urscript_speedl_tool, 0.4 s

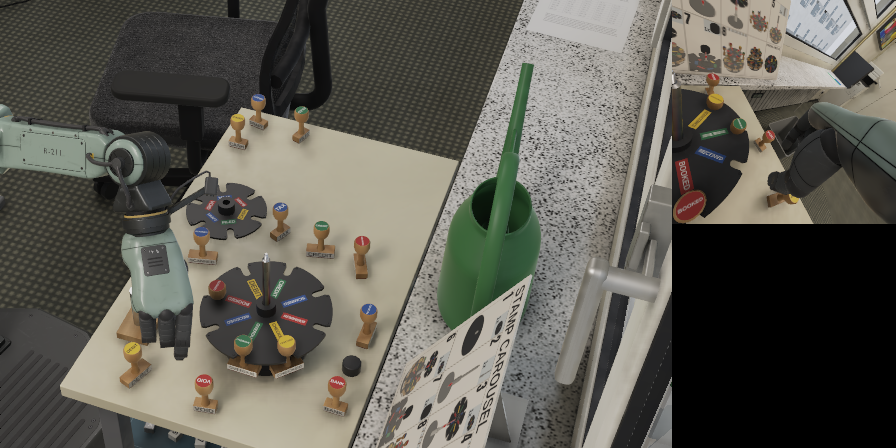R -179 1191 980, 0 100 0, 24 0 -97, 28, tips 20 23 149, 20 88 150, 8 53 86, -13 49 78. Camera 2032, 3 70 71, 100 -4 0

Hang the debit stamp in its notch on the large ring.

speedl(in_tool([-0.143, -0.049, 0.019, 0.00, -0.01, -0.12]), a=5)
rq_move(195)
set_thumb([0.000, 0.000, 0.000])
set_index([0.000, 0.000, 0.000])
set_middle([0.000, -0.001, 0.006])
set_ring([0.000, -0.002, 0.003])
